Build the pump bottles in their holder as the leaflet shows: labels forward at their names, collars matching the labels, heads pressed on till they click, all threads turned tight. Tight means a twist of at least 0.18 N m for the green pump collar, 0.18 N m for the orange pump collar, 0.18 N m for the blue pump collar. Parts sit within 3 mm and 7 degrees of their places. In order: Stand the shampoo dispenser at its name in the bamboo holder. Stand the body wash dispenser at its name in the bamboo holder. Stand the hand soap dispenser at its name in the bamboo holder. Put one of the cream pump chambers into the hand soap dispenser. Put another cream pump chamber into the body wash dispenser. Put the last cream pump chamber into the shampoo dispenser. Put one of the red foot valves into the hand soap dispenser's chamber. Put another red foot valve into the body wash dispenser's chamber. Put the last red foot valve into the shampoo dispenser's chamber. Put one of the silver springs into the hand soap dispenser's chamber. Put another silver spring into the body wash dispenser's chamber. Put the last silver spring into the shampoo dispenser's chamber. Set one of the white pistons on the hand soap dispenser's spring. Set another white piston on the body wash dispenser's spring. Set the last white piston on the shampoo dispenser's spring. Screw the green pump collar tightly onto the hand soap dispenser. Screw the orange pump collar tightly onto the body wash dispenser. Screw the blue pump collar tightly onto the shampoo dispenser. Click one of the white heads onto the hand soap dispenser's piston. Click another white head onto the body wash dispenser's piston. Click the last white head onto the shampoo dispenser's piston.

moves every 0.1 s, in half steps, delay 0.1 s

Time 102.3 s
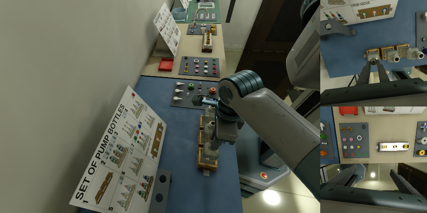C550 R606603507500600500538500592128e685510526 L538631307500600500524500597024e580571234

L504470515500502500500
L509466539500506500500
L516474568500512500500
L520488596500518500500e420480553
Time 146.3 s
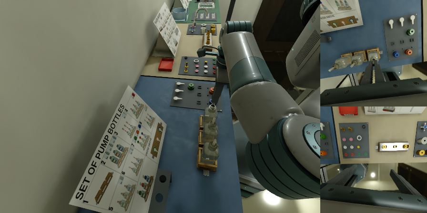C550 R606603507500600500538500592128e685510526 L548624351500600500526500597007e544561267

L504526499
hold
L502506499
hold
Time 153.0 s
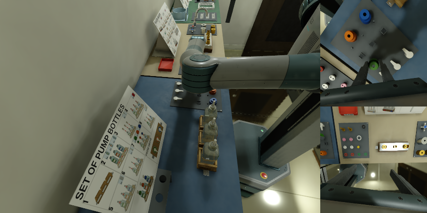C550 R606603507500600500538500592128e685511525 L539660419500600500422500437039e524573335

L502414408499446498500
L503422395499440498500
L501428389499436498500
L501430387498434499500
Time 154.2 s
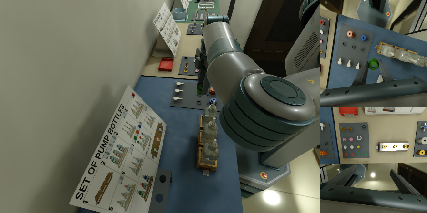C550 R606603507500600500538500592128e685511526 L539623366499600501526501404039e537554281

L502464372498426499500e577506384
L502472370499428498500
L502478370500430500500
L502484370498432501500
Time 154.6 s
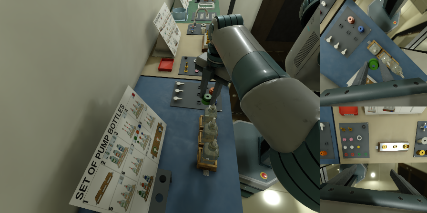C550 R606603507500600500538500592128e685511526 L539616341500600501570501429039e555556255

L502484370498436499500
L501486375498440499500
L501488381498448499500
L503500401498458499500
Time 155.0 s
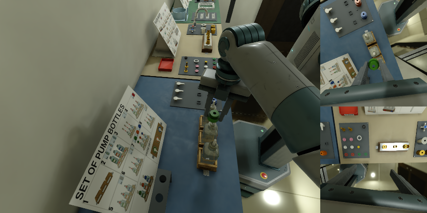C550 R606603507500600500538500592128e685511526 L539613319500600501592501460039e571564240

L502516427498472501500
L502524456498484501500
L500518479498492501500
hold
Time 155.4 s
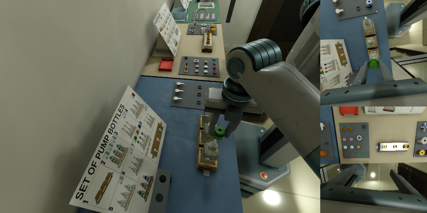C550 R606603507500600500538500592128e685511526 L539616307500600501597500476039e579569235

hold
hold
hold
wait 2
L503500503
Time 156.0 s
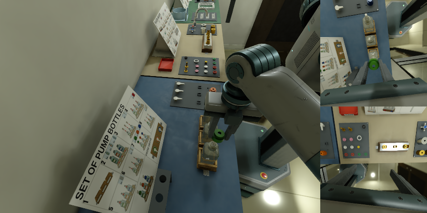C550 R606603507500600500538500592128e685511526 L538616307500600500597500477039e579569235

hold
hold
hold
hold
L502528501
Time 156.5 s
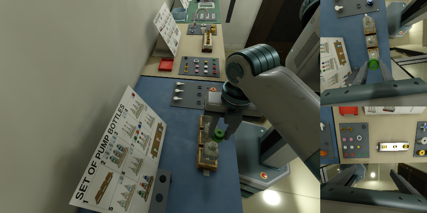C550 R606603507500600500538500592128e685511526 L538617307500600500597500477039e579569235

L502556501
L502576499
L502572499
L504550499
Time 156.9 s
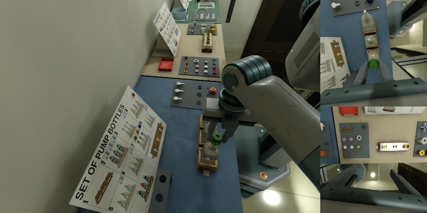C550 R606603507500600500538500592128e685511526 L538626307500600500597500477039e580571234

L504524501
L502506501
hold
hold
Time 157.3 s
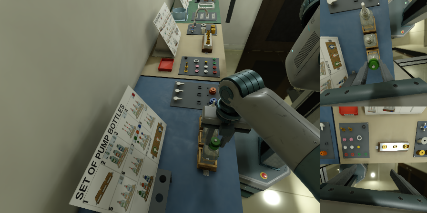C550 R606603507500600500538500592128e685511526 L539631307500600500597500477039e580572234

L500500500
L499502498
L499506498
L500510500
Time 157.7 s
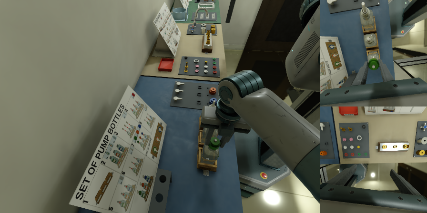C550 R606603507500600500538500592128e685511526 L538632307500600500597500477039e580572234

L502512499
L502512499500508500500
L502510499500544500500
L502508499500584500500
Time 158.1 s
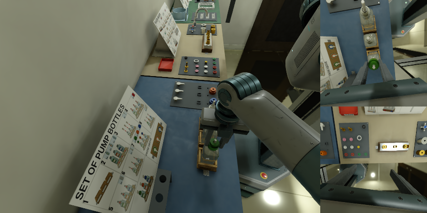C550 R606603507500600500538500592128e685511526 L538633307500600500597500476039e581572234

L502502499500614500500
L504500499501624502500
L504500499501628502500
L501500498501628502500
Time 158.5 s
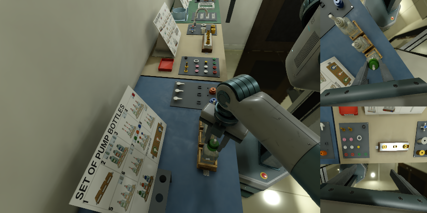C550 R606603507500600500538500592128e685511526 L538634307500600500567500426039e580572234

L501500498500630500500
L501500498500630500500
L502500499500628500500
L502500499500628500500
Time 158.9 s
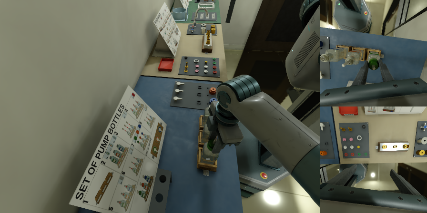C550 R606603507500600500538500592128e685511526 L538635307500600500485500401039e581572233

L502500499502628499500
L502500499502628499500
L500500500502628499500
L500500500500628500500
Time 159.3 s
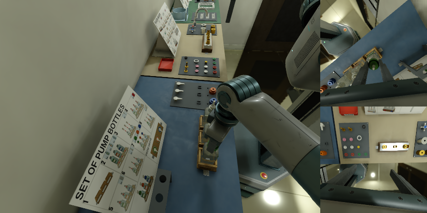C550 R606603507500600500538500592128e685511526 L538635307500600500420500441039e581573233

L500500500500628500500
L500500500500628500500
L500500500500628500500
L502500499500628500500
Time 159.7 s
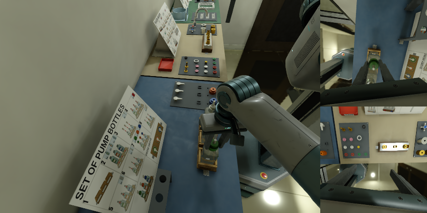C550 R606603507500600500538500592128e685511526 L538635307500600500400500505039e581573233

L502500499500628500500
L502500501500628500500
L501500502499628498500
L501500502499628498500
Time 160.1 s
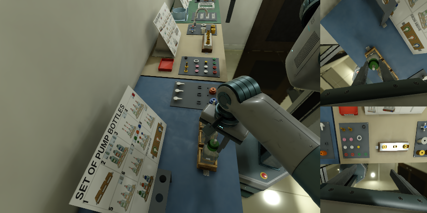C550 R606603507500600500538500592128e685511526 L538635307499600500440499580039e581573233

L502500501500630500500
L502500501500622500500
L502500499500586500500
L502500499
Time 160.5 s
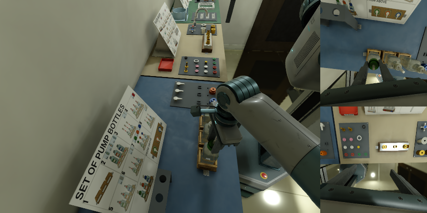C550 R606603507500600500538500592128e685511526 L538635307500600500512500599039e581573233

hold
hold
hold
L502500499500500500513
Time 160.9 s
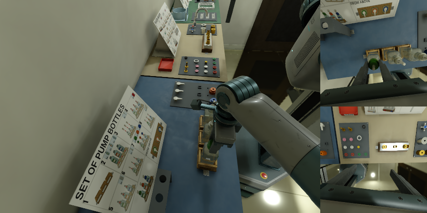C550 R606603507500600500538500592128e685511526 L538635307500600501523500597039e581573233

hold
hold
hold
L502498499498494501500
L502498499498456501500
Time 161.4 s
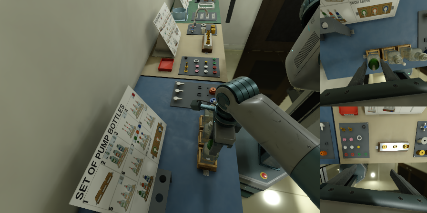C550 R606603507500600500538500592128e685511526 L538635307500600501523499597052e581573233

L502498501500416500500
L502498501500386500500
L502498499500374500500
L504498499500372500500
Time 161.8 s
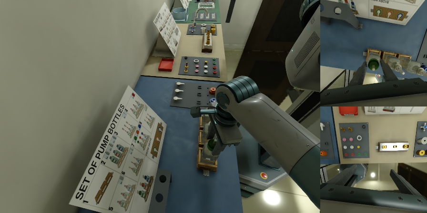C550 R606603507500600500538500592128e685511526 L538635307500600500482500598052e580573234

L504498499500372500500
L504498499500372500500
L502498499500372500500
L502498499500372500500
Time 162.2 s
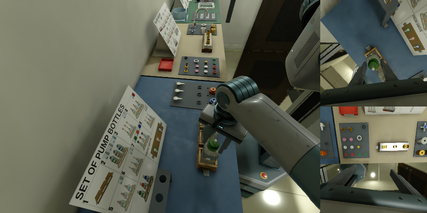C550 R606603507500600500538500592128e685511526 L538635307500600500418500557052e581573234

L502498501501372502500
L502498501501372502500
L502498501500372500500
L502498499500372500500
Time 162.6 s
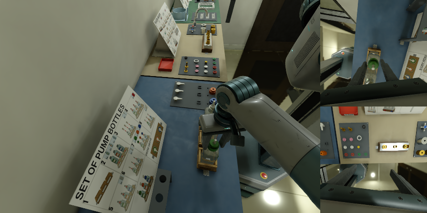C550 R606603507500600500538500592128e685511526 L538635307500600500402500482052e581573233

L502498499500372500500
L502498499500372500500
L504498499500372500500
L504498499500372500500
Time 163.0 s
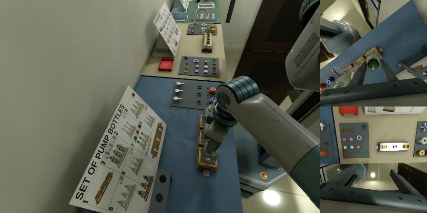C550 R606603507500600500538500592128e685511526 L538635307500600500451500413052e581573233

L504498501500372500500
L502498501498372501500
L502498499498372501500
L502498499500372500500
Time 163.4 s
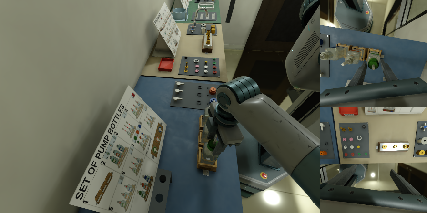C550 R606603507500600500538500592128e685511526 L538635307500600500518500402052e581573233

L502498499500372500500
L502498499500372500500
L502498499500380500500
L502500501500416500500
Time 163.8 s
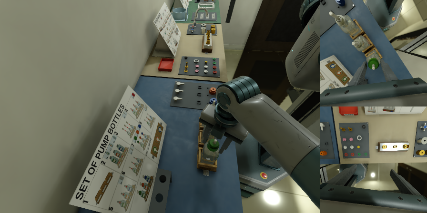C550 R606603507500600500538500592128e685511526 L538635307500600500582500443052e581573233

hold
L502498501500486500500
L502498499
hold
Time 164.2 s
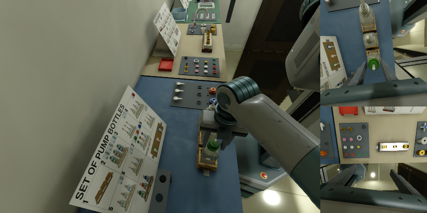C550 R606603507500600500538500592128e685511526 L538635307500600500597500477052e581573233

L502498499500502500460
L502498499500502500460
L502498499500500500461
hold
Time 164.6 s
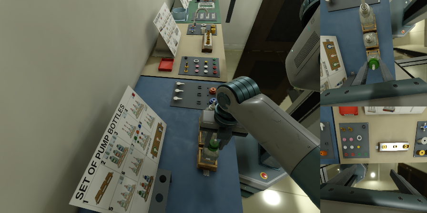C550 R606603507500600500538500592128e685511526 L538635307500600500597500477039e581573233

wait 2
L502498501498508501500
L502498501498544501500
L502498499500586500500
L502498499500614500500
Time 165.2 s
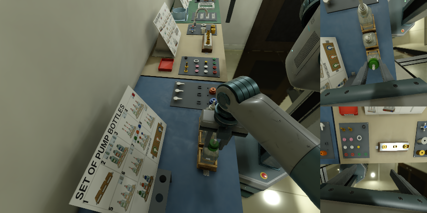C550 R606603507500600500538500592128e685511526 L538635307500600500593500463039e581574234

L504498499500624500500
L504498499500628500500
L502498499500628500500
L502498499500628500500
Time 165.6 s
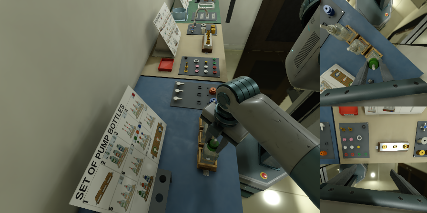C550 R606603507500600500538500592128e685511526 L538635307500600500542500409039e581574233

L502498499500628500500
L502500499500628500500
L502500499500628500500
L502500499500628500500
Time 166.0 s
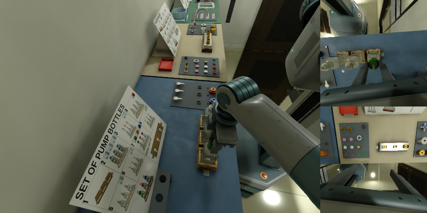C550 R606603507500600500538500592128e685511526 L538636307500600500466500406039e581574233

L502498499500628500500
L502498499500628500500
L504498499500628500500
L504498499500628500500
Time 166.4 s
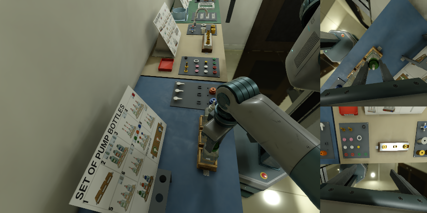C550 R606603507500600500538500592128e685511526 L538636307500600500410500457039e581574233

L502498499500628500500
L502498499500630500500
L502500499500630500500
L502500499500628500500
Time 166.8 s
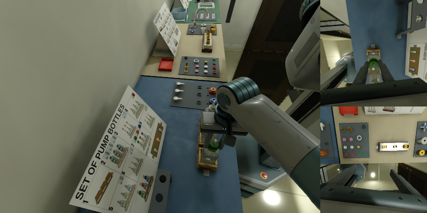C550 R606603507500600500538500592128e685511526 L538636307500600500406500534039e581574233

L502500499500628500500
L502498499500628500500
L502500499498628501500
L502500499498628501500
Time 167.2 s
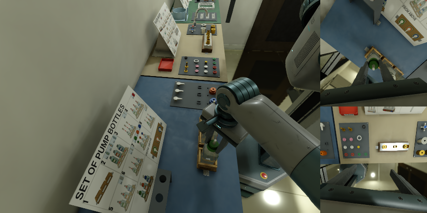C550 R606603507500600500538500592128e685511526 L538636307500600501449500586039e581574233

L502498499500620500500
L502498499500584500500
L502498499500544500500
hold
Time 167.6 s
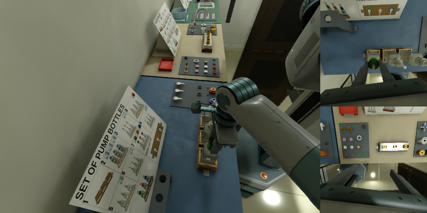C550 R606603507500600500538500592128e685511526 L538636307500600500520499598039e581574233

hold
hold
L504498499498500501513
hold
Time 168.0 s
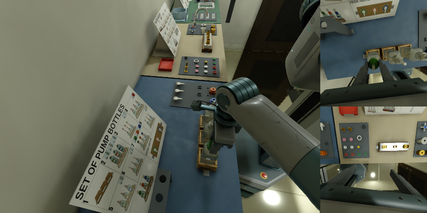C550 R606603507500600500538500592128e685511526 L538636307500600500523500597039e581574233

hold
hold
L502498501500492500500
L502498501500456500500
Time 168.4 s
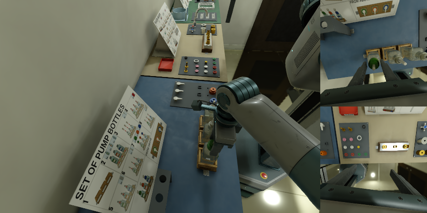C550 R606603507500600500538500592128e685511526 L538636307500600500522500597052e581574233

L502498501500414500500
L502498499501386502500
L502498499501376502500
L502498499501372502500
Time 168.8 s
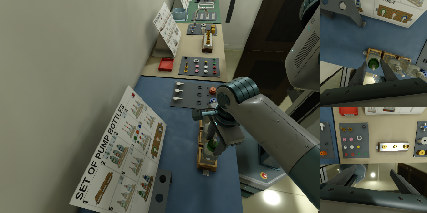C550 R606603507500600500538500592128e685511526 L538636307500600500464500593052e581574233

L502498499500372500500
L502498499500372500500
L502498501502372499500
L502498501500372500500
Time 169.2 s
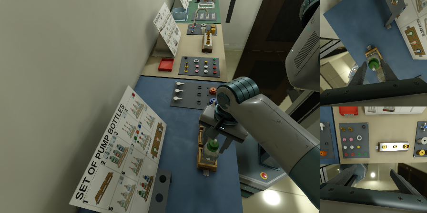C550 R606603507500600500538500592128e685511526 L538636307500600500408500540052e581574233

L502498499500372500500
L502500499500372500500
L502500499501372502500
L502498499501372502500
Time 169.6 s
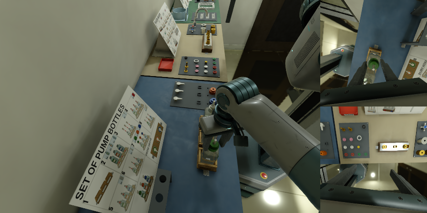C550 R606603507500600500538500592128e685511526 L538636307500600500407500464052e581574233

L502498499500372500500
L502498501500372500500
L502498501500372500500
L502498499500372500500
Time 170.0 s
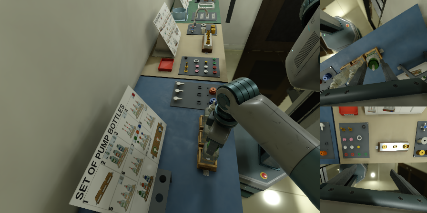C550 R606603507500600500538500592128e685511526 L538636307500600500451500413052e581574233

L502498499500372500500
L502498499500372500500
L502498499498372501500
L502498499498372501500
